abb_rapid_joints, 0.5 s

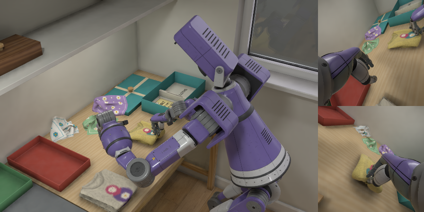R joints 51 23 -57 125 -4 -95 59, 435 -30 60, 11 0 -99, 99 0 11, 0, tips 13 39 124, 22 49 125, 3 50 126, -13 47 122. L joints 64 54 -30 104 71 -72 -10, 528 241 153, 0 0 -100, -77 64 0, 30, tips 15 -24 124, 21 -69 125, 4 -70 125, -13 -70 121. Torso joints 424. Base. Camera -424 1304 1281, 44 -70 -55, -85 -53 0
T_ROB_R: MoveAbsJ [50.8,23.4,-56.5,125.2,-3.9,-95.5,59.3], vmax, fine, tool0;
T_ROB_R: g_MoveTo 0.0;
T_ROB_R: Set_thumb [12.7,38.6,123.9];
T_ROB_R: Set_index [21.6,49.5,125.4];
T_ROB_R: Set_middle [2.7,50.3,125.5];
T_ROB_R: Set_ring [-12.5,47.2,121.7];
T_ROB_L: MoveAbsJ [64.2,54.1,-29.7,104.2,71.0,-71.9,-9.5], vmax, fine, tool0;
T_ROB_L: g_MoveTo 30.2;
T_ROB_L: Set_thumb [15.4,-24.4,124.1];
T_ROB_L: Set_index [21.2,-69.5,125.3];
T_ROB_L: Set_middle [3.9,-69.8,125.2];
T_ROB_L: Set_ring [-12.9,-69.8,121.3];
Set_torso [423.6];
Set_base [0.0,0.0,0.0];

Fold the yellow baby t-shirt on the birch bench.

T_ROB_R: MoveAbsJ [47.8,24.1,-58.0,125.3,-5.9,-94.2,60.6], vmax, fine, tool0;
T_ROB_R: Set_thumb [18.8,69.9,108.0];
T_ROB_R: Set_index [18.5,28.9,114.8];
T_ROB_R: Set_middle [4.7,40.2,120.0];
T_ROB_R: Set_ring [-12.4,47.4,121.6];
T_ROB_L: Set_thumb [15.3,-23.6,123.8];
T_ROB_L: Set_index [21.3,-69.4,125.3];
Set_base [-0.1,0.0,0.0];
